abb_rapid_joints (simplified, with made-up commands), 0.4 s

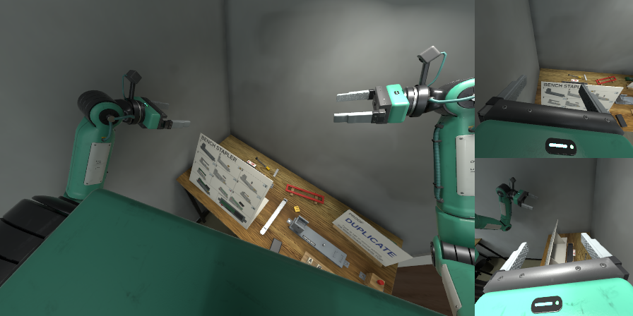R joints 46 33 -20 108 -79 79 -25, 570 -117 565, 8 93 -37, 99 -13 -11, 110. L joints 1 42 26 137 -118 83 -4, 492 375 474, 77 -29 -57, -41 -91 -9, 110. Torso joints 893. Base. Camera 125 24 835, 57 20 -80, 32 -95 0
T_ROB_R: MoveAbsJ [46.0,32.9,-19.6,108.2,-78.8,79.3,-24.9], v10, fine, tool0;
T_ROB_R: g_MoveTo 110.0;
T_ROB_L: MoveAbsJ [1.0,41.6,25.6,137.3,-118.5,83.4,-3.9], v10, fine, tool0;
T_ROB_L: g_MoveTo 110.0;
Set_torso [892.6];
Set_base [0.0,0.0,0.0];

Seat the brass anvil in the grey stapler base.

T_ROB_R: MoveAbsJ [42.4,34.3,-20.6,108.5,-79.3,80.2,-31.0], v150, fine, tool0;
T_ROB_R: g_MoveTo 52.5;
T_ROB_L: MoveAbsJ [1.1,41.6,25.6,137.4,-118.5,83.4,-3.8], v10, fine, tool0;
Set_base [0.0,0.1,0.0];
